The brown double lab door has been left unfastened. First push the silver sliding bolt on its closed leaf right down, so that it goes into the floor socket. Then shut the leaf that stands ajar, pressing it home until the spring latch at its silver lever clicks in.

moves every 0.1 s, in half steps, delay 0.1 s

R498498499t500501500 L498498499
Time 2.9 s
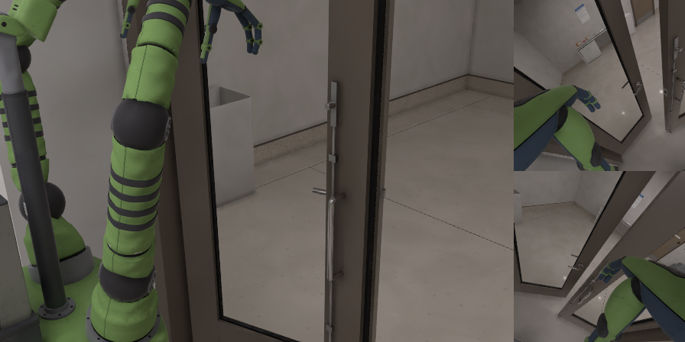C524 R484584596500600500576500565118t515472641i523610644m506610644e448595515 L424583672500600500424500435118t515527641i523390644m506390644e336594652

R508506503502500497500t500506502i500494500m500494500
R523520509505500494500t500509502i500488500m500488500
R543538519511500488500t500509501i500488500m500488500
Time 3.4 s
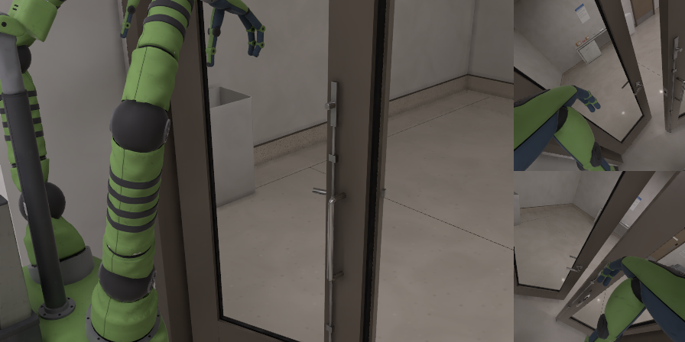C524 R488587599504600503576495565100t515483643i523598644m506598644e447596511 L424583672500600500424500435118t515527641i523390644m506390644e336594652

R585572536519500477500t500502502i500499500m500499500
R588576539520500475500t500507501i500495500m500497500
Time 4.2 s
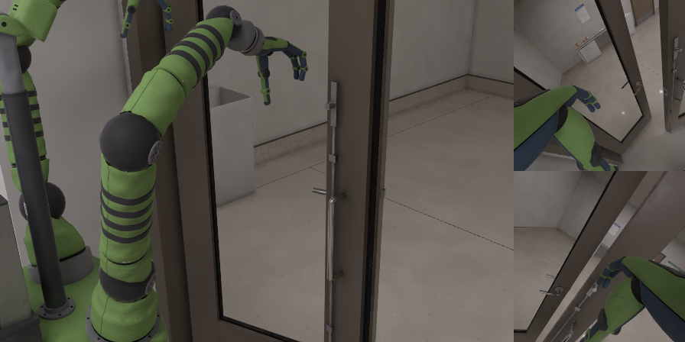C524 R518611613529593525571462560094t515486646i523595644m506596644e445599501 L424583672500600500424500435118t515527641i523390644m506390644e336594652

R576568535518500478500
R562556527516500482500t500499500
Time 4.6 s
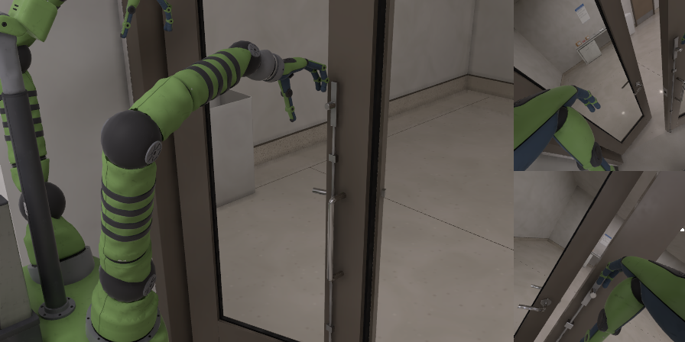C524 R530621619538587532566450556095t515486645i523595644m506596644e445598503 L424583672500600500424500435118t515527641i523390644m506390644e336594652

hold
hold
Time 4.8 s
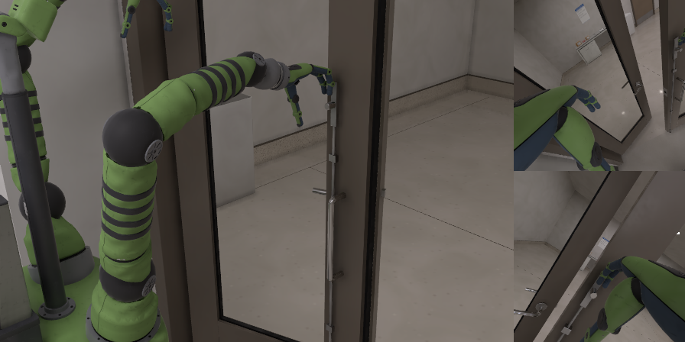C524 R533624620541585534565447555095t515485645i523595644m506596644e445598505 L424583672500600500424500435118t515527641i523390644m506390644e336594652

hold
hold
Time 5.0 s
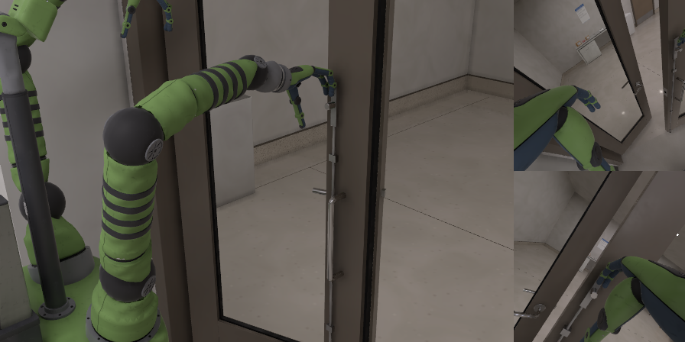C524 R534625621542584535564446554095t515486646i523595644m506596644e446598505 L424583672500600500424500435118t515527641i523390644m506390644e336594652

hold
hold
R497496498
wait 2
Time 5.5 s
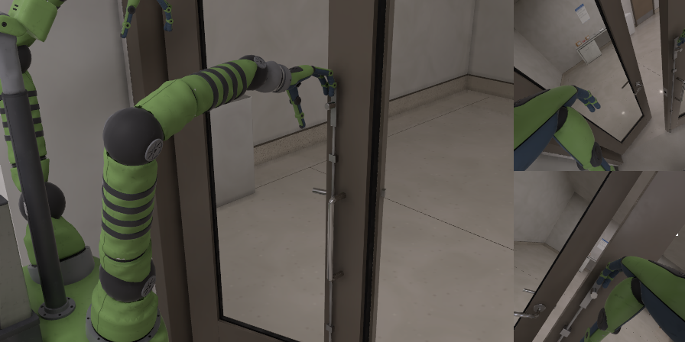C524 R534625621542584535564446554095t515486646i523595644m506596644e446598505 L424583672500600500424500435118t515527641i523390644m506390644e336594652

hold
R498500499
R504510505
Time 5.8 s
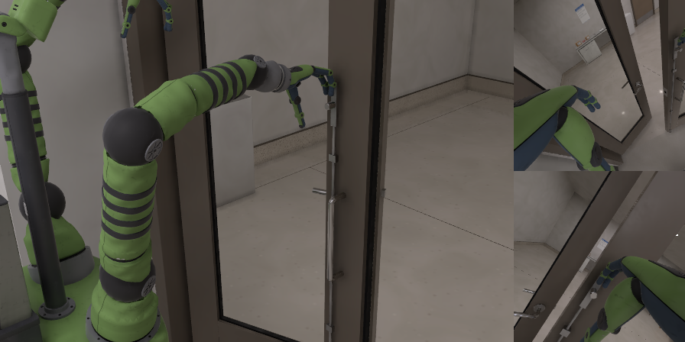C524 R534624621542584535564446554095t515486646i523595644m506596644e445598505 L424583672500600500424500435118t515527641i523390644m506390644e336594652

R507522510
R507534510500498500500
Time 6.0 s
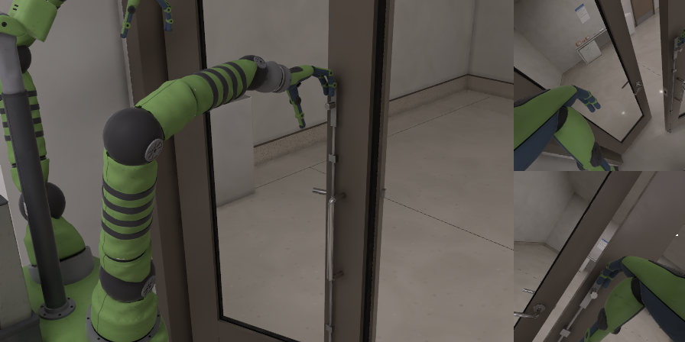C524 R535626621542584535564446554095t515486646i523595644m506596644e446598506 L424583672500600500424500435118t515527641i523390644m506390644e336594652

R504538505
R500542500
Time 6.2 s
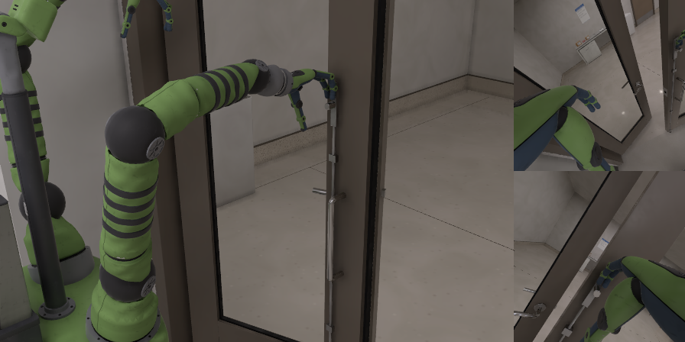C524 R535629622541584535564446555095t515486646i523595644m506596644e446598506 L424583672500600500424500435118t515527641i523390644m506390644e336594652

R497542498
R497548498
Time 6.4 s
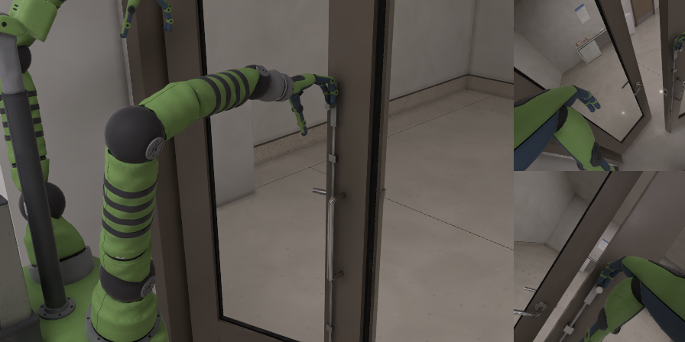C524 R535630622542584536563445554096t515486646i523597644m505598643e446598506 L424583672500600500424500435118t515527641i523390644m506390644e336594652

R497556500
R499560502i499494501m501493501
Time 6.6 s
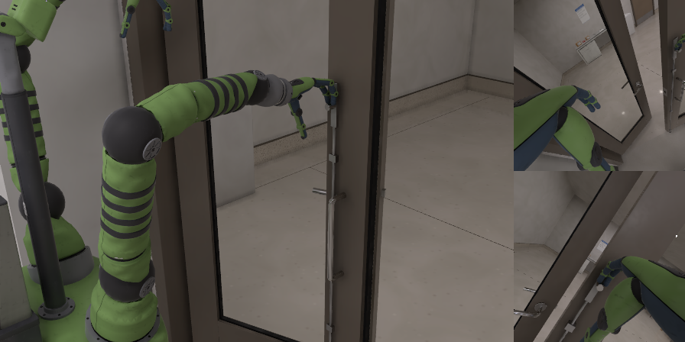C524 R535634622543583537563444554100t515486646i524601643m505601643e445598506 L424583672500600500424500435118t515527641i523390644m506390644e336594652

R499556502i499492501m502492501
R499550502496500505500i499491501m502491500 L500500500
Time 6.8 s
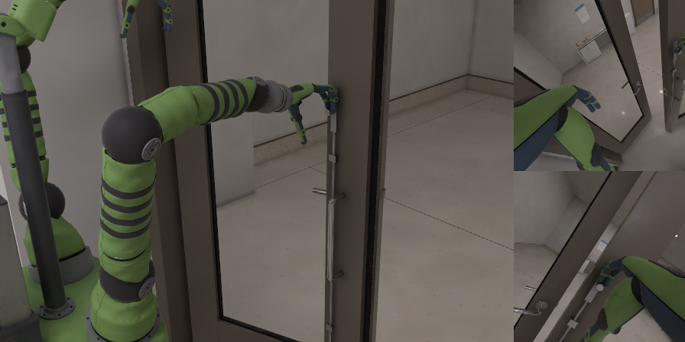C524 R535636622543582537563443554100t515486646i524601643m505601643e445598506 L424583672500600500424500435118t515527641i523390644m506390644e336594652

R499544502i499490501m502490500
R499538502i499489501m502489500
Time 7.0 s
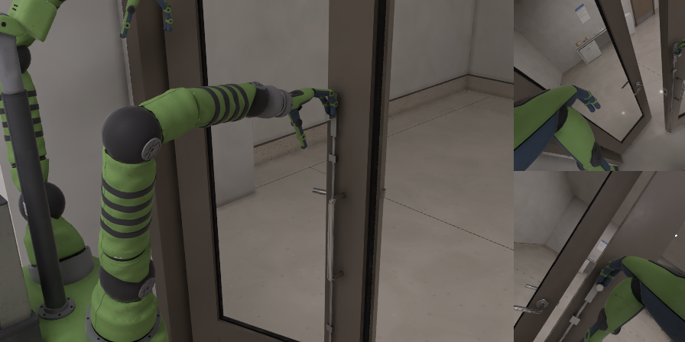C524 R535639622543582537563443553100t515486646i524600643m505600643e445598506 L424583672500600500424500435118t515527641i523390644m506390644e336594652

R499534502i498489501m502489500
Ri498488501m502489500
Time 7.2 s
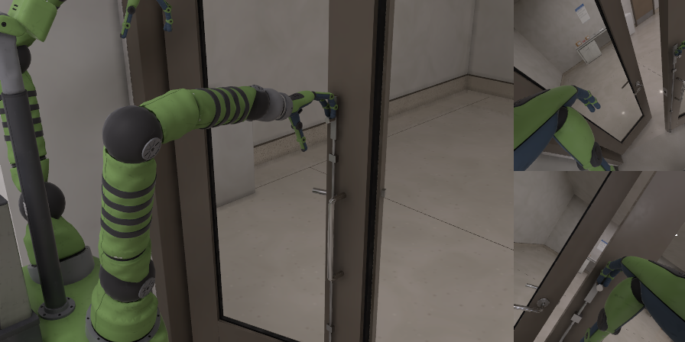C524 R535641622543582537563443553098t515486646i524599643m505599644e445597506 L424583672500600500424500435118t515527641i523390644m506390644e336594652

Ri498488501m502489500
Rm503488500
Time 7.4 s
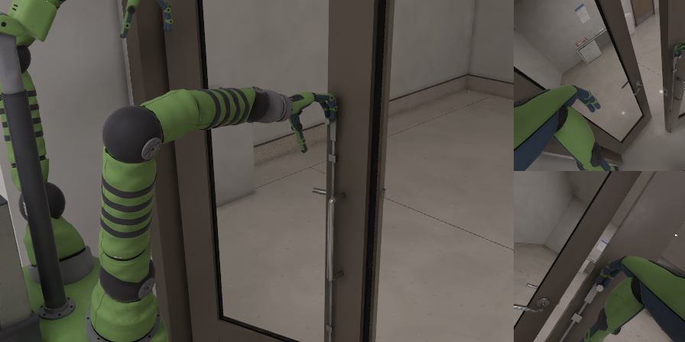C524 R535641622543582537563443553098t515486646i524599643m505599644e445597506 L424583672500600500424500435118t515527641i523390644m506390644e336594652

Ri498487501
Ri497486501m503487500
hold
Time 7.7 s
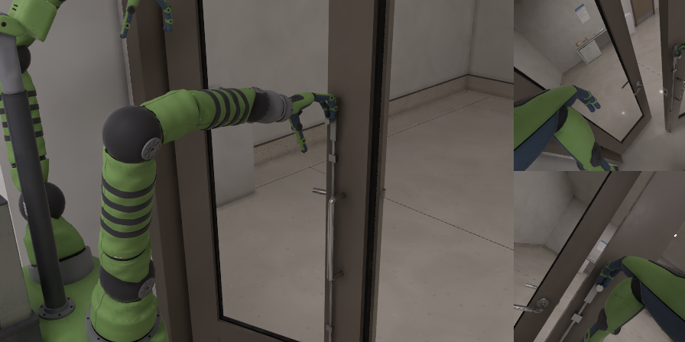C524 R535641622543582537563443553098t515486646i524599644m505598644e445597506 L424583672500600500424500435118t515527641i523390644m506390644e336594652

R496504502i497485501m503486500
R493474500i497485500m503486499
R481460509t500506498i498497501m501492500
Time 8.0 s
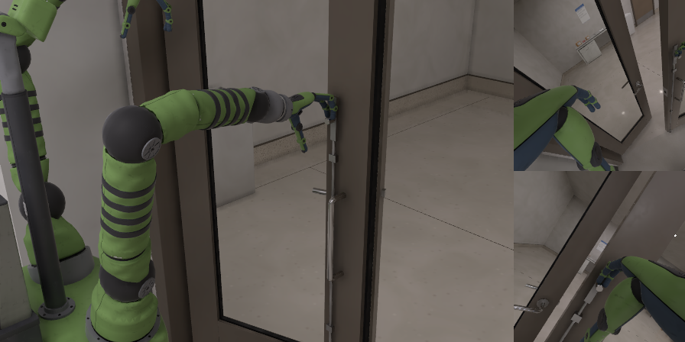C524 R535641622543582537563443553097t515486646i524598644m506597644e445597506 L424583672500600500424500435118t515527641i523390644m506390644e336594652

R459468527t500512499i500503500m500493500
R441492554495500504500i501509499m499493500
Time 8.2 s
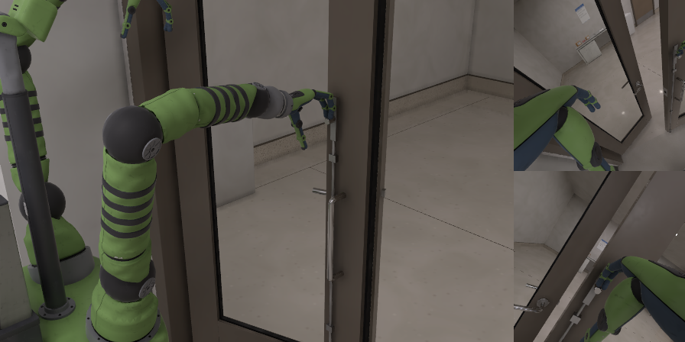C524 R534637622542583536564445554085t515490646i522591645m507588644e445598506 L424583672500600500424500435118t515527641i523390644m506390644e336594652

R433522580495500504500m499488500
R447548597495500506500t500506499i500502500m500488500
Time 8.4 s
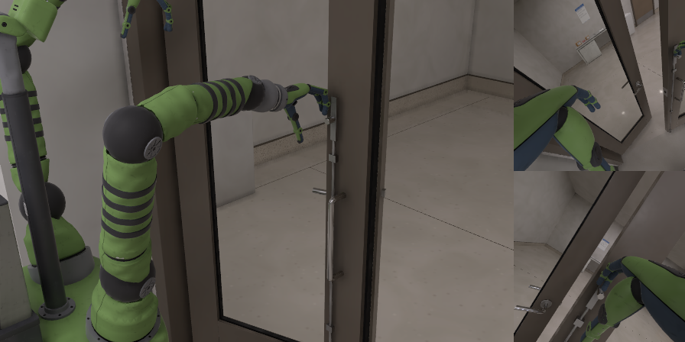C524 R530637625541584535564446554083t515493646i523596644m507585644e445597507 L424583672500600500424500435118t515527641i523390644m506390644e336594652

R476570606495500506500t500506500m500489500
R507588603495500506500t500510501m500495500
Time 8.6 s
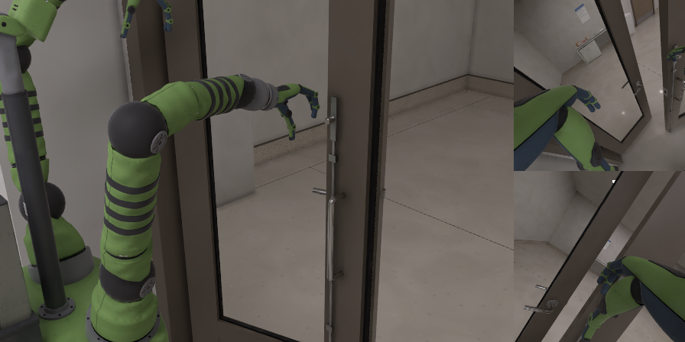C524 R525640632540585534565447555075t515497645i523598644m506577644e448596511 L424583672500600500424500435118t515527641i523390644m506390644e336594652

R526598600496500505500t500512502m500497500
R536600597496500505500t500505501i500494500m500497499
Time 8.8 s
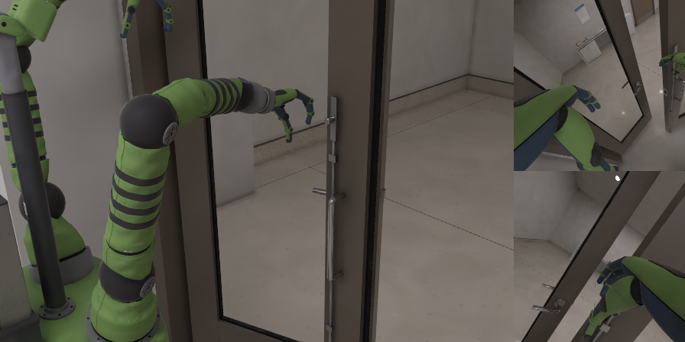C524 R524646641538586533566449556067t515503645i523598644m506571644e452596519 L424583672500600500424500435118t515527641i523390644m506390644e336594652

R540600595496500505500t500501500i500499500m500499500
R540600595t500502500i500494500e556518621
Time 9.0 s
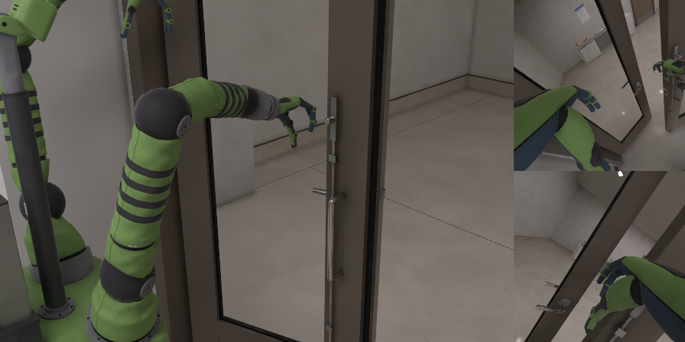C524 R527655649537587532567451556059t515509646i523597644m506570644e457596529 L424583672500600500424500435118t515527641i523390644m506390644e336594652

R540602595498500503500i500491500
R540600595498500503500i500489500
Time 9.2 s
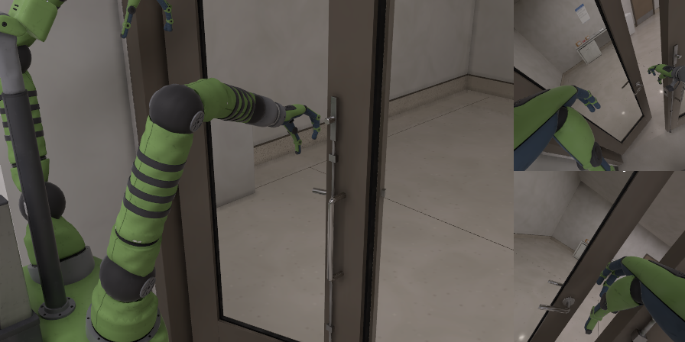C524 R532665658536588530567453557057t515509646i523593644m506570644e464598543 L424583672500600500424500435118t515527641i523390644m506390644e336594652

R540600595496500505500i500489500
R541600594496500505500i500488500
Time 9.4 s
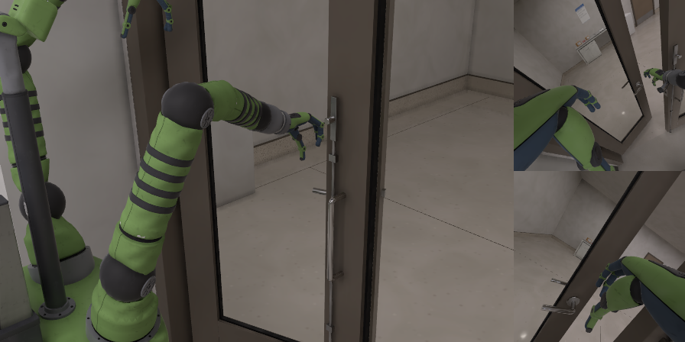C524 R535673666535589529568455558052t515511646i523585644m506570644e468601553 L424583672500600500424500435118t515527641i523390644m506390644e336594652

R541602594496500505500i500488500
R541602594498500503500t500506500i500498499m500498499
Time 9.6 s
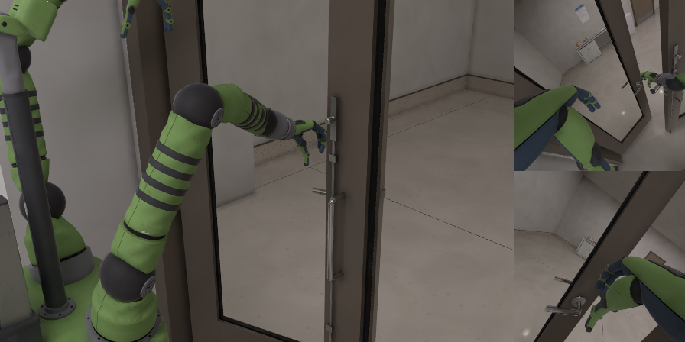C524 R537679672533590528569456558049t515511646i523580644m506570644e470603558 L424583672500600500424500435118t515527641i523390644m506390644e336594652

R541604591498500503500t500516501i499495498m500495498
R539602582t500501500i500498500m499500500
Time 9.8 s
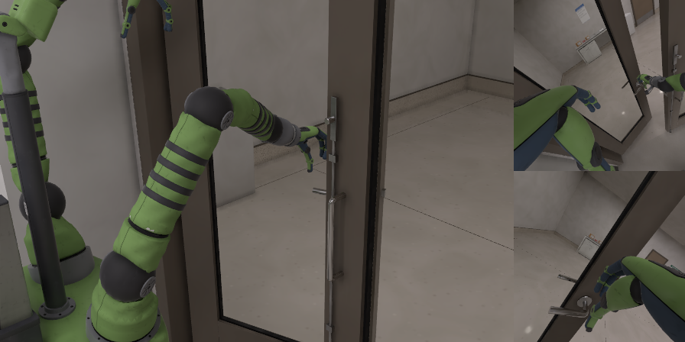C524 R540688680532591527569458559045t515512646i523574644m506570643e474608567 L424583672500600500424500435118t515527641i523390644m506390644e336594652

R539598570499498502500t500494500i500496501m500503501
R533586553
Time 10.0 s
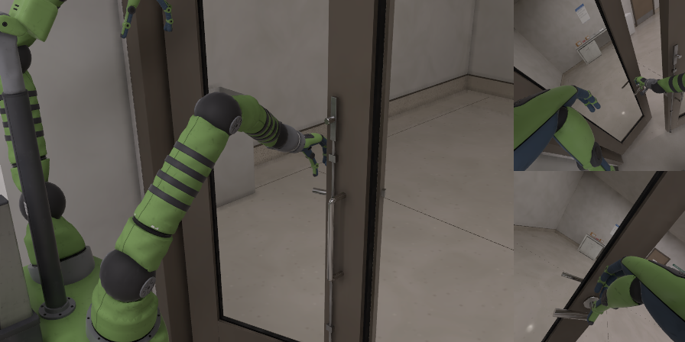C524 R543697687531591527570459559034t515521647i522572643m506567642e478614576 L424583672500600500424500435118t515527641i523390644m506390644e336594652

R525568540
R516546526
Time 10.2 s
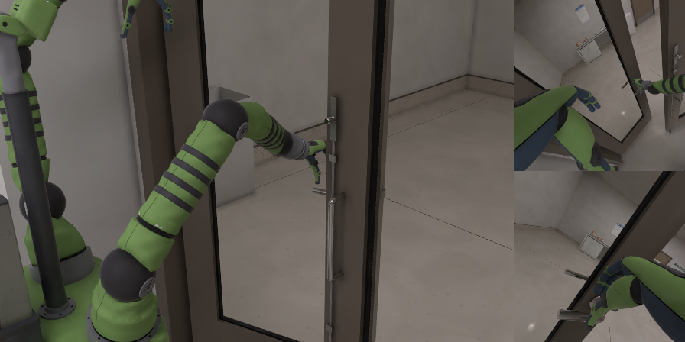C524 R547704692531591526570460559043t515513647i523571644m506570644e481620582 L424583672500600500424500435118t515527641i523390644m506390644e336594652

R508524513
hold
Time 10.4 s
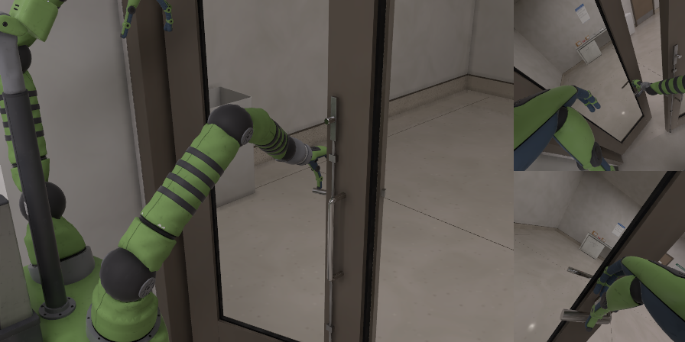C524 R548710696531591526569460560044t515511647i523571644m506571644e484624586 L424583672500600500424500435118t515527641i523390644m506390644e336594652

hold
hold
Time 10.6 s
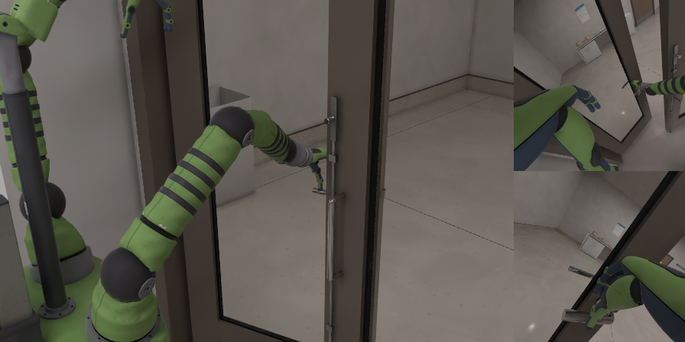C524 R549711696531591527569459560044t515511647i523571644m506571644e484625586 L424583672500600500424500435118t515527641i523390644m506390644e336594652

R499518504
R501538508e506524522
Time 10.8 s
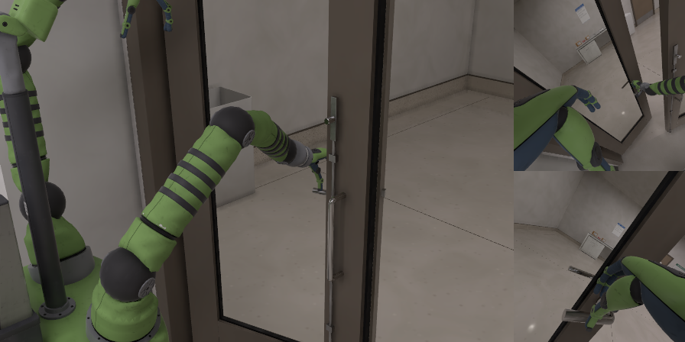C524 R549711696531591527569459559044t515511647i523571644m506571644e484625586 L424583672500600500424500435118t515527641i523390644m506390644e336594652

R501560508
R501568506
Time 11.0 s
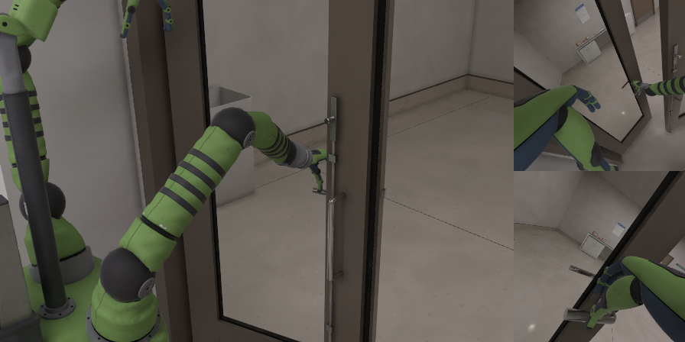C524 R549713697531591527569459560044t515511647i523571644m506571644e484626587 L424583672500600500424500435118t515527641i523390644m506390644e336594652

R499570502
R500562497
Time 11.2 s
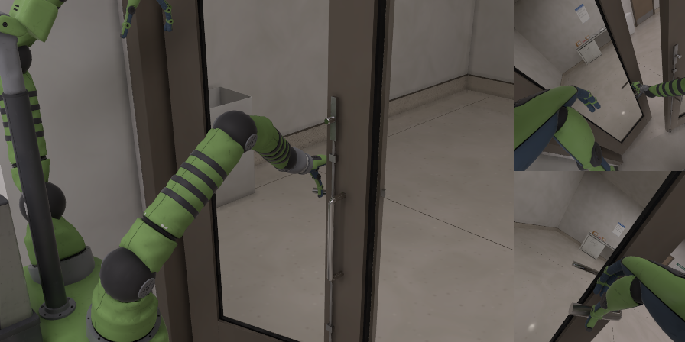C524 R549718698531591527569459560044t515511647i523571644m506571644e486629589 L424583672500600500424500435118t515527641i523390644m506390644e336595652

R494546491
R489528485
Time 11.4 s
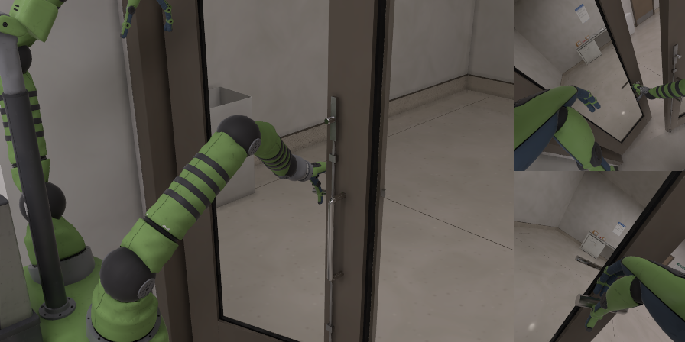C524 R549724698531591526569459560044t515511647i523571644m506571644e488632590 L424583672500600500424500435118t515527641i523390644m506390644e336595652

R486514475
R481506469
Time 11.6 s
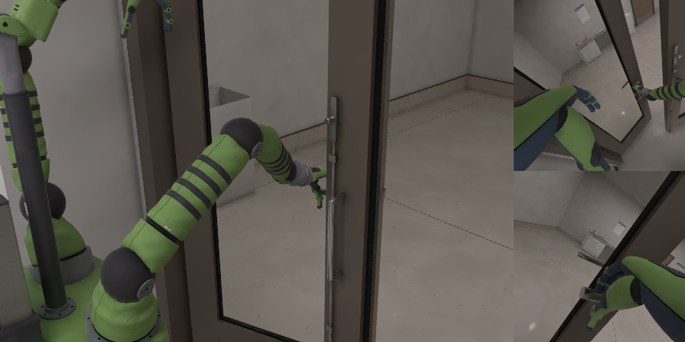C524 R548727696531591527569459559044t515511647i523571644m506571644e489633589 L424583672500600500424500435118t515527641i523390644m506390644e336595652

R474500464
R466500458
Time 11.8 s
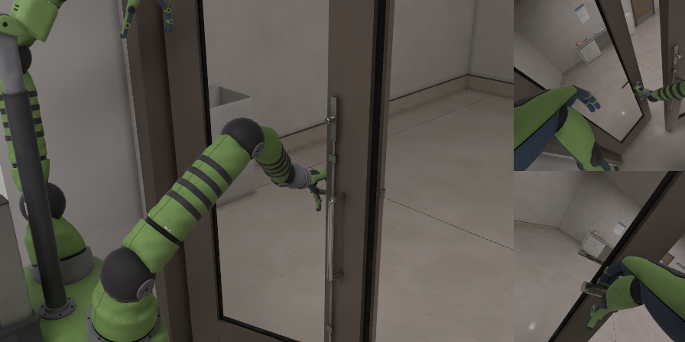C524 R547728695531591527569459559044t515511647i523571644m506571644e489633589 L424583672500600500424500435118t515527641i523390644m506390644e336595652

R457498450
R446496439i500496499m499493498e491462464
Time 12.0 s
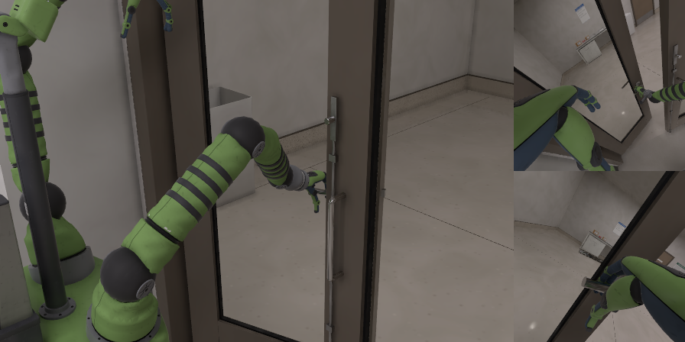C524 R545728692531591527569459560049t515511647i523575645m507577645e490630585 L424584673500600500424500435118t515527641i523390644m506390644e336595652

R433496429i500493499m499491498
R424496423i499491498m499489497
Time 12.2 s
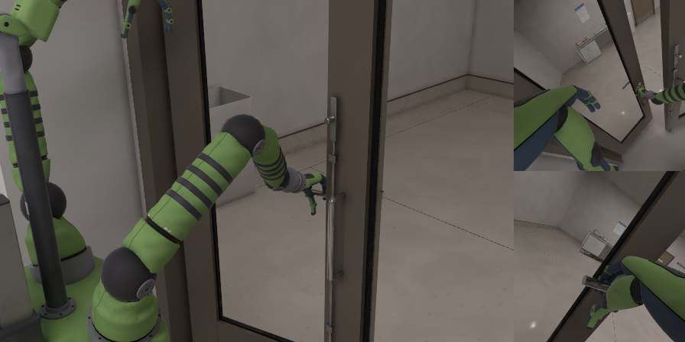C524 R541728687530591526569460560050t515511647i524576645m507577645e489627582 L424584673500600500424500435118t515527641i523390644m506390644e336594652

R420496423i499491498m499489497
R419498424m499491497
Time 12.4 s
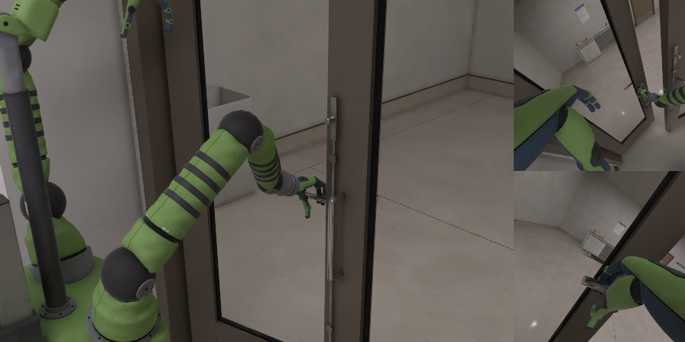C524 R537728683531591527569459560047t515511647i524573644m506574645e488625580 L424583672500600500424500435118t515527641i523390644m506390644e336594652

R418498426i500495499e480462463
R417498430
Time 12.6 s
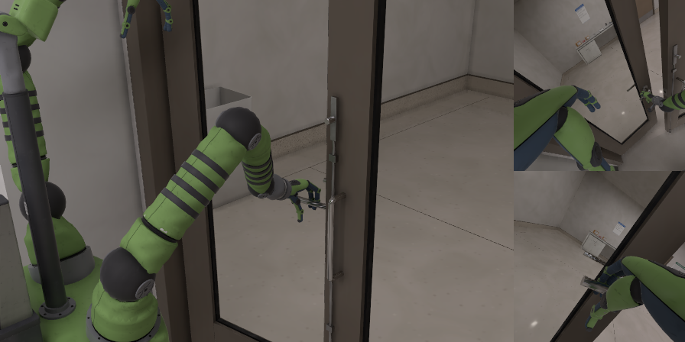C524 R530728677531591527569459560042t515511647i523568643m506568643e487622576 L424583672500600500424500435118t515527641i523390644m506390644e336594652

R420498437i500499500
R425498443i500501501m500501501
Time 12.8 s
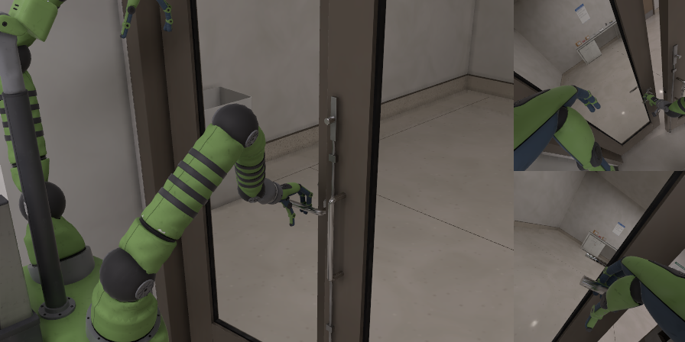C524 R524728671531591527569459559039t515511647i523567643m505565642e486619573 L424583672500600500424500435118t515527641i523390644m506390644e336594652

R433498452i500502500m501503501
R440498457i500503500m501504501
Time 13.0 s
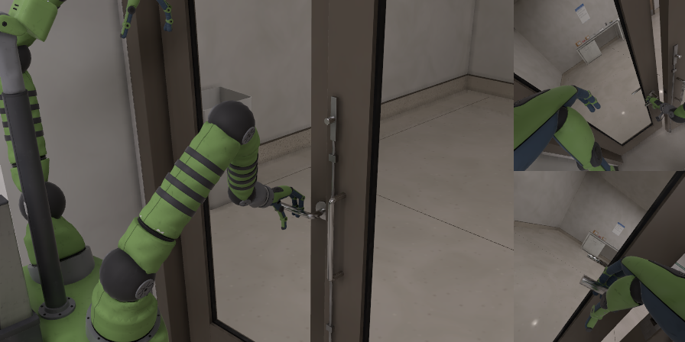C524 R516728665531591527569459559040t515511647i523567643m505566642e484615570 L424583672500600500424500435118t515527641i523390644m506390644e336594652

R449500465m500504501
R455500470i500502501
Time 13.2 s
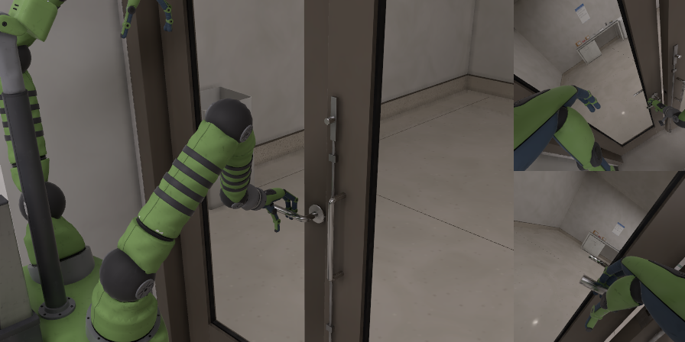C524 R513728662531591527569459559042t515511647i523569643m506568643e483615570 L424583672500600500424500435118t515527641i523390644m506390644e336594652

R460500476
R466498478
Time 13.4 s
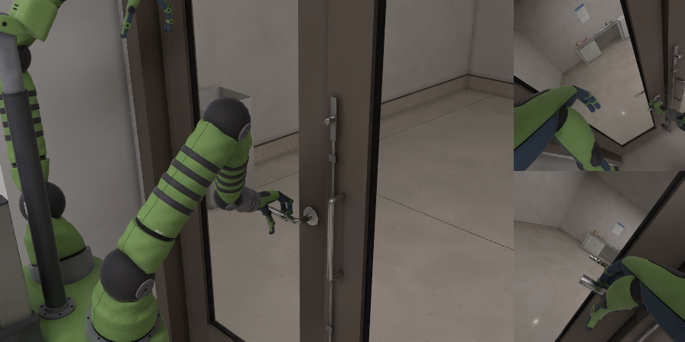C524 R508728659531591527569459559044t515511647i523570644m506570643e482613569 L424583672500600500424500435118t515527641i523390644m506390644e336594652

R471498482
R477498484
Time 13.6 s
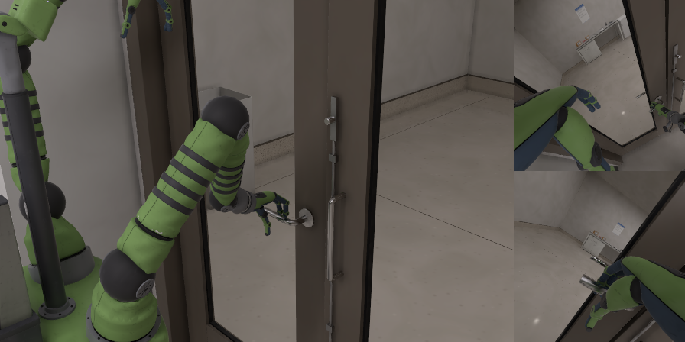C524 R505728658531591527569459560044t515511647i523571644m506570643e481613568 L424583672500600500424500435118t515527641i523390644m506390644e336594652

R481498486
R482498487
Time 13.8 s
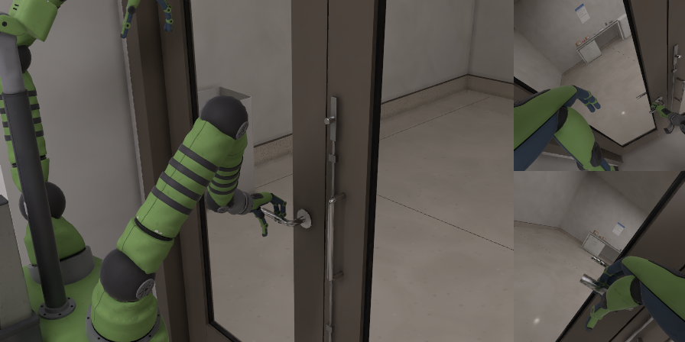C524 R504728657531591527569459559044t515511647i523571644m506570643e481613568 L424583672500600500424500435118t515527641i523390644m506390644e336594652

R486498492
Ri499496499
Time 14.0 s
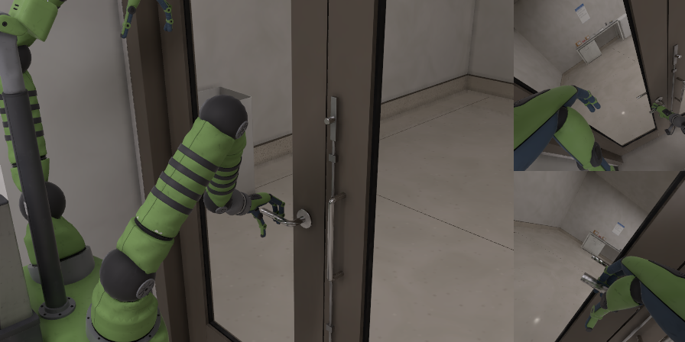C524 R503728656531591527569459559046t515511647i524574645m506571644e481612568 L424584672500600500424500435118t515527641i523390644m506390644e336594652

Ri499494499
Ri499492498m501499500
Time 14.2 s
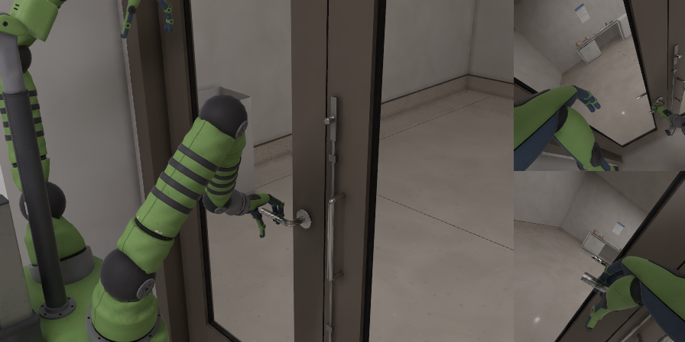C524 R503728656531591526570460559047t515511647i523576645m506572644e480612568 L424583672500600500424500435118t515527641i523390644m506390644e336594652

Ri500491498
Ri500490498
R503494502i499490498m500498500e495498504
R520488517i499489498
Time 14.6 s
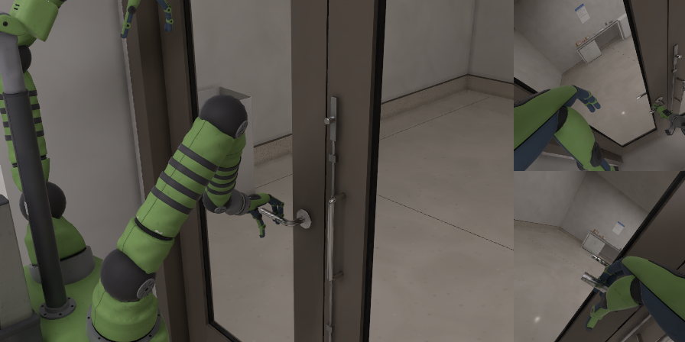C524 R503728656531592526570460559047t515511647i524575644m507571644e480612568 L424583672500600500424500435118t515527641i523390644m506390644e336594652

R528472523i499489497
R524450518m499500500
